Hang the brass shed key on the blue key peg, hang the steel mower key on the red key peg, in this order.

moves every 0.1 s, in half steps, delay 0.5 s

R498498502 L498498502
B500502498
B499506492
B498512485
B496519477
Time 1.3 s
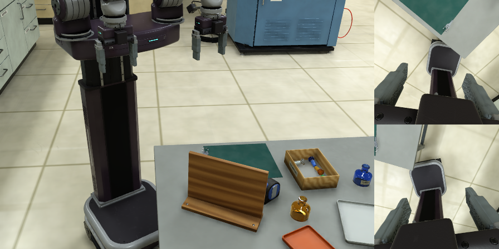C530 R453609526500600500418500443094e424497557 L524609555500600500418500443094e502500597

B495525469
B495531462
B495536455
B494542448
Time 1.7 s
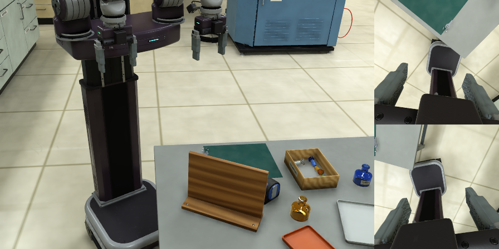C530 R453609527500600500417500445094e424497559 L524609555500600501417500445094e503500597

B493547442
B493551437
B493555432
B492559428
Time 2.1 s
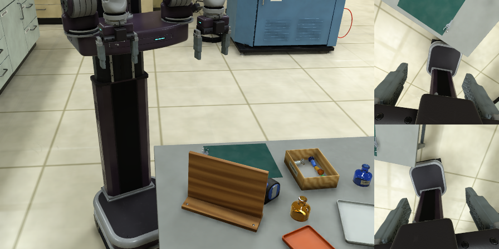C530 R453609535500600500411500454094e428497570 L527608555500600501411500454094e511500599

B492561424
B492564421
B492566418
B492568417
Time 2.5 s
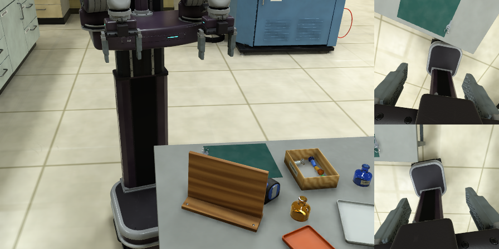C530 R455609548500600500404500472094e437497587 L531608553500600501404500471094e523500600

B492568416
B492568415
B492568416
B492567418
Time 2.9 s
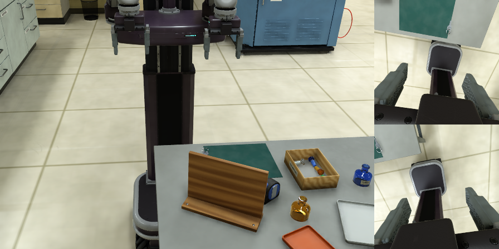C530 R462609566500600500400500498094e452497605 L537608550500600501400500498094e539500598

B492565420
B492562423
B492560426
B493557430
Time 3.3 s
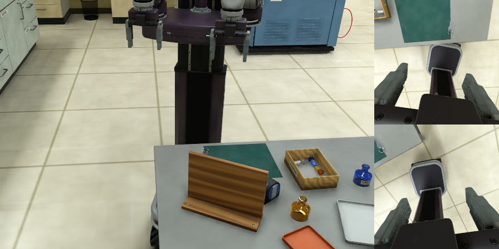C530 R471609578500600500402500520094e473497620 L541608547500600500402500520094e556500591

B493553435
B493548441
R498500500 B494543447
B495538453
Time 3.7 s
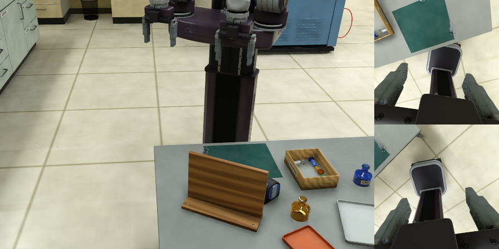C530 R484609588500600500409500542094e495497629 L544608542500600500409500542094e569500582

B495532459
B495527466
B496521474
B498515482
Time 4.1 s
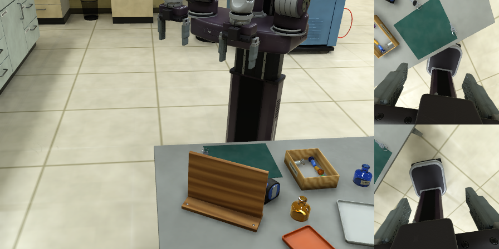C530 R495609594500600500419500558094e513497632 L546609537500600500418500558094e577500572

B499508489
hold
hold
hold
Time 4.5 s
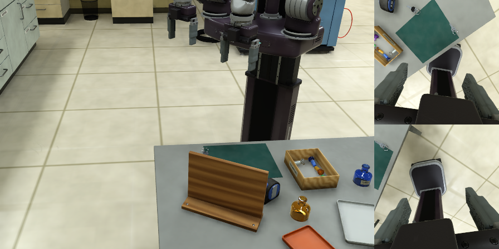C530 R501609596500600500425500566094e524497633 L547609534500600501425500566094e581500567

hold
hold
L501512486496502504497
L498528472491502511491
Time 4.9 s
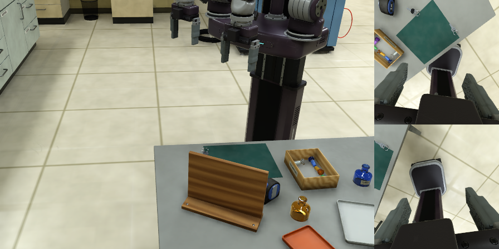C530 R502609597500600500426500568094e526497633 L546609534500600500426500568094e582500565

L495542458485504517500
L495546450479506519495
L495546448475500522500
L495544452473494524496
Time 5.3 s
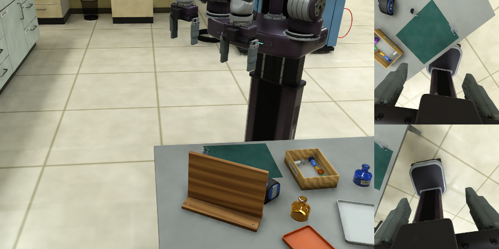C530 R502609597500600500426500568094e526497633 L546610533499600499427500568091e581501565

L497542452471492524500
L497540452471492524495
L497540452471492524500
L497538452471492524496
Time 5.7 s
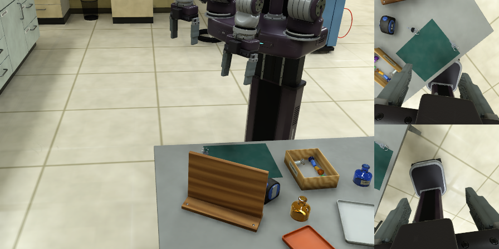C530 R502609597500600500426500568094e526497633 L544620523486598487428499569080e579505559

L497538450471492524500
L497538452471492524495e479564449
L497538452471492522500e475572447
L495538452471492522495
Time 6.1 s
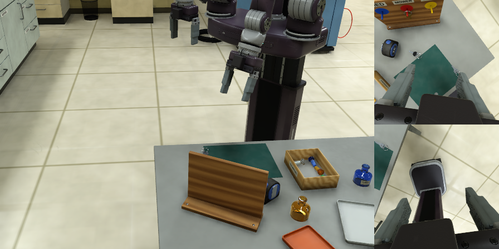C530 R502609597500600500426500568094e526497633 L543629513472590467424500565071e576512551

L497540452471492522500
L499540452471488520496
L501544450475482516500
L499546450479478513500
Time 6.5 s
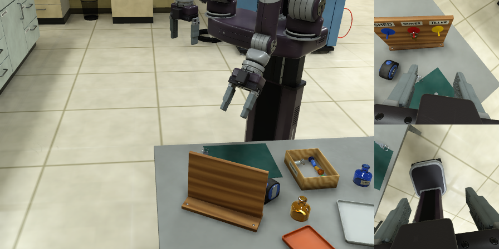C530 R502609597500600500426500568094e526496633 L542638502460576448421500561062e571525541

L493546450481476511500
L489542455484480507500
L488534465490488505500
L491524477496494502500
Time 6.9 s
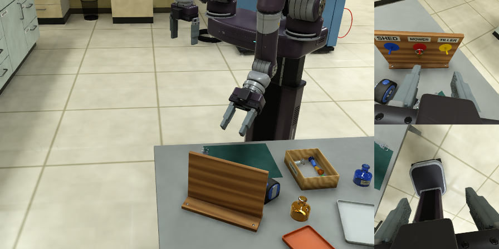C530 R502609597500600500426500568094e526496633 L541647491457559432415500553053e567544533

L495510488
hold
L502500502
hold
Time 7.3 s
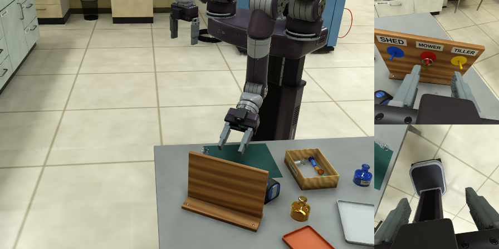C530 R502609597500600500426500568094e526496633 L539657481463548421409500542053e563560531

L502500498500500500495
L503508486500498500500
L504520474498496500495
L506526464498496500500
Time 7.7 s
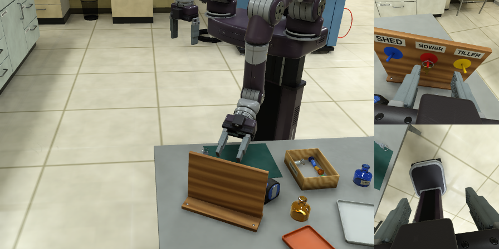C530 R502609597500600500426500568094e526496633 L538659479464548420409500541053e562562530

L504526462500496500495
L500520470
L497512478
L495504490
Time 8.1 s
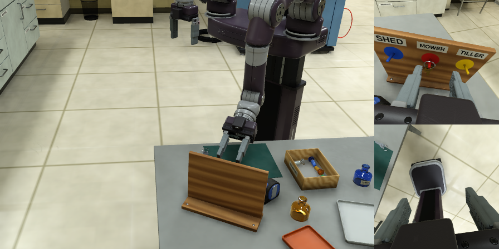C530 R502609597500600500426500568094e526496633 L539661476465548419408500540043e563565529

hold
L500498502
L500498502500500500495
hold
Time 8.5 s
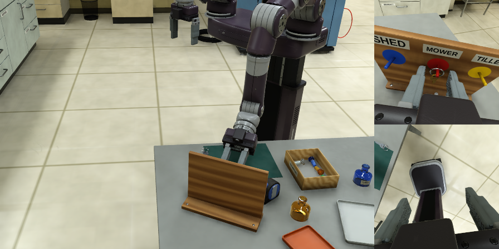C530 R502609597500600500426500568094e526496633 L539666469467548419407500538038e565570527

L502498502500500500495
hold
L500498502500500500495
hold
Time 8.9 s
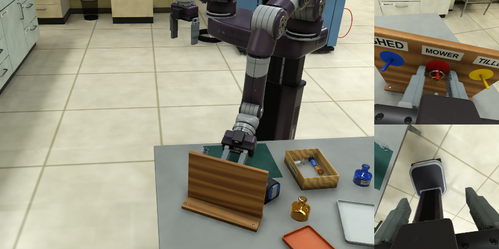C530 R502609597500600500426500568094e526496633 L538667468467548419407500538033e565571526

L500496502500500500495
hold
L502498502500500500495
hold
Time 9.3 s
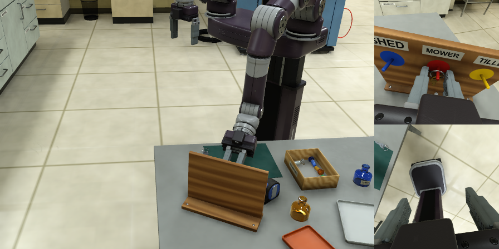C530 R502609597500600500426500568094e526496633 L538667468467548419407500538024e565571526

hold
hold
hold
hold
L500496502
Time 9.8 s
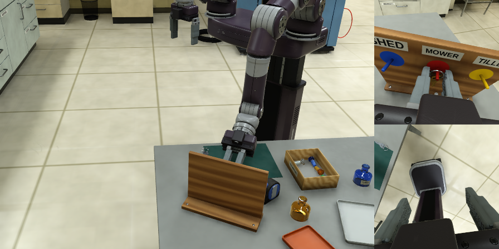C530 R502609597500600500426500568094e526496633 L538667468467548419407500538024e565571526

L500496504
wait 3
L504488508
L507480518
L514478531
L522480537
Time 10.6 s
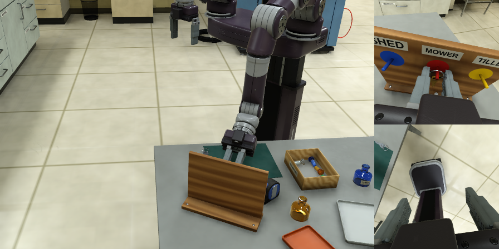C530 R502609597500600500426500568094e526496633 L538666469467548419407500538024e565570527

L539486520
L558492496
L569496482498500500500
L569500474
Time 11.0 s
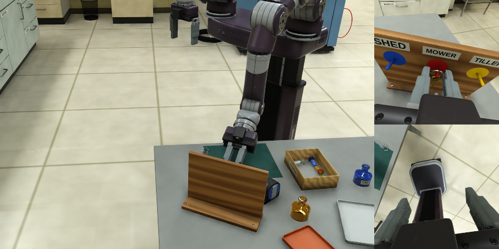C530 R502609597500600500426500568094e526496633 L540663472467548419407500538024e565567527

L553502475
L531502480
L513500489
hold
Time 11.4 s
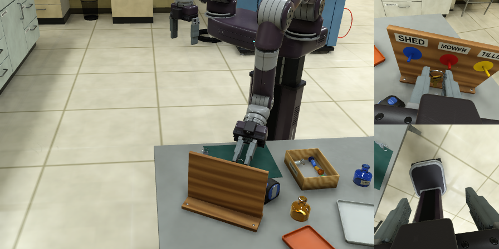C530 R502609597500600500426500568094e526496633 L551661473467548419407500538024e572565524

hold
hold
L495502486
L490508473
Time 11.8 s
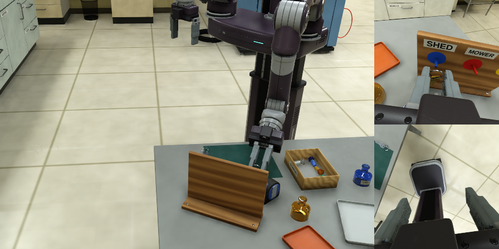C530 R502609597500600500426500568094e526496633 L558662468467548419407500538024e579566520

L490510471
L491510479
L493510486
L496512492
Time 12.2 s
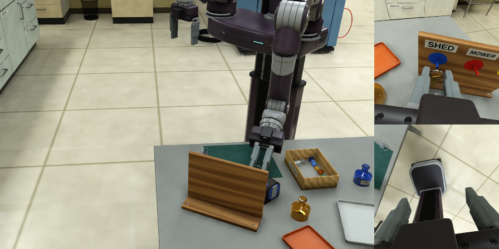C530 R502609597500600500426500568094e526496633 L558663467467547419407500538024e579566520

hold
hold
hold
L500498502500500500518
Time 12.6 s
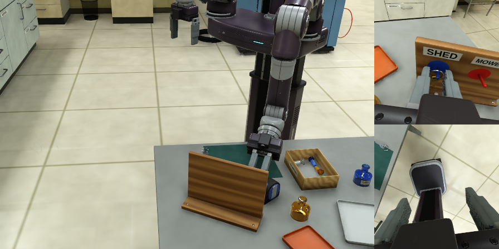C530 R502609597500600500426500568094e526496633 L556665461467548419407500538024e579569519

hold
hold
hold
L502496506
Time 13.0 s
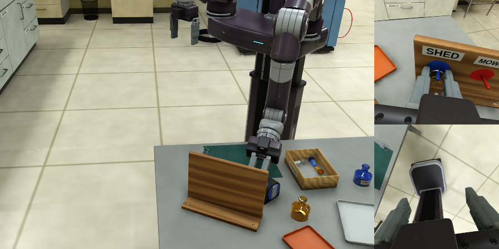C530 R502609597500600500426500568094e526496633 L556667461467548419407500538024e579571519

L507490520
L514484535502500498500
L519484551518500493500
L518484563535502486500
